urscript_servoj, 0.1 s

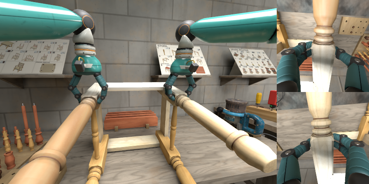R joints 84 64 -57 85 85 -95 -44, 553 -289 1009, 11 -2 -99, 11 99 -1, 46, tips 0 -32 145, 12 30 146, -12 30 146. L joints 91 27 -48 65 68 -103 -45, 587 51 1008, 12 -1 -99, 10 100 0, 45, tips 0 32 145, 12 -30 146, -12 -30 146. Torso joints 474. Base. Head -15 8. Camera 197 -23 1086, 96 -25 -15, -25 -97 0
servoj([1.4617, 1.1161, -0.9953, 1.4912, 1.4872, -1.6552, -0.7755]) # right
rq_move(163) # right
set_thumb([0.000, -0.032, 0.145]) # right
set_index([0.012, 0.030, 0.146]) # right
set_middle([-0.012, 0.030, 0.146]) # right
servoj([1.5815, 0.4678, -0.8405, 1.1306, 1.1846, -1.7926, -0.7936]) # left
rq_move(163) # left
set_thumb([0.000, 0.032, 0.145]) # left
set_index([0.012, -0.030, 0.146]) # left
set_middle([-0.012, -0.030, 0.146]) # left
set_torso([0.474])
set_base([0.000, 0.000, 0.0000])
set_head([-0.2568, 0.1459])

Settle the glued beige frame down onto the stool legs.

servoj([1.4607, 1.1151, -0.9951, 1.4882, 1.4885, -1.6549, -0.7763]) # right
rq_move(193) # right
set_thumb([0.000, -0.008, 0.137]) # right
set_index([0.012, 0.011, 0.140]) # right
set_middle([-0.012, 0.013, 0.142]) # right
servoj([1.5859, 0.4632, -0.8415, 1.1169, 1.1870, -1.7948, -0.8021]) # left
rq_move(193) # left
set_thumb([0.000, 0.009, 0.138]) # left
set_index([0.012, -0.010, 0.139]) # left
set_middle([-0.012, -0.012, 0.142]) # left
set_base([0.000, 0.000, 0.0001])
